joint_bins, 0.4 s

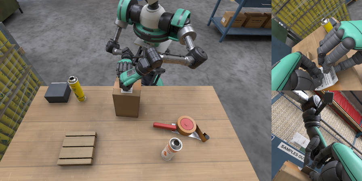R joints 45 9 -49 107 -28 -38 55, 590 124 260, 77 43 -47, 43 18 88, 13, tips 15 32 125, 21 59 125, 5 61 125, -12 58 121, -28 60 109. L joints 91 39 -57 77 87 -77 -18, 630 150 248, 1 -1 -100, -61 79 -1, 0, tips 15 -42 124, 24 -49 125, 6 -49 125, -10 -41 61, -21 -40 55. Torso joints 194. Base. Camera 997 393 784, -55 -29 -78, -50 86 3

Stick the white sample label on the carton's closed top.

128 128 128 128 128 128 128 44 128 128 128 128 128 128 127 128 128 128 129 128 128 129 128 128 128 128 128 128 128 128 0 128 126 126 127 130 127 128 129 127 128 128 125 128 127 125 128 128 128 128
